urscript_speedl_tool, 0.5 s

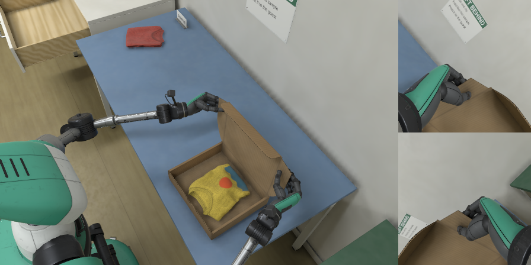R 296 930 537, 2 0 100, 100 1 -2, 12, tips 15 27 124, 21 55 126, 4 54 125, -12 55 122, -28 57 110. L 99 928 829, 93 0 -37, -37 -1 -93, 7, tips 15 -33 125, 21 -55 126, 4 -54 125, -12 -55 122, -27 -64 109. Base. Camera 1194, 1 80 60, 100 -1 0

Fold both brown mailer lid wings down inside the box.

speedl(in_tool([-0.001, 0.001, 0.000, 0.00, 0.00, 0.00]), a=5) # right
rq_move(255) # right
set_thumb([0.006, 0.073, -0.028]) # right
set_index([-0.002, -0.030, -0.014]) # right
set_middle([0.000, -0.013, -0.008]) # right
set_ring([0.000, -0.005, 0.000]) # right
set_little([0.002, 0.002, -0.001]) # right
speedl(in_tool([0.001, 0.001, 0.000, 0.00, 0.00, 0.00]), a=5) # left
rq_move(255) # left
set_thumb([0.009, -0.066, -0.032]) # left
set_index([-0.002, 0.030, -0.015]) # left
set_middle([0.002, 0.013, -0.008]) # left
set_ring([0.001, 0.016, -0.006]) # left
set_little([0.000, 0.003, -0.002]) # left
set_base([0.000, 0.000, 0.000])
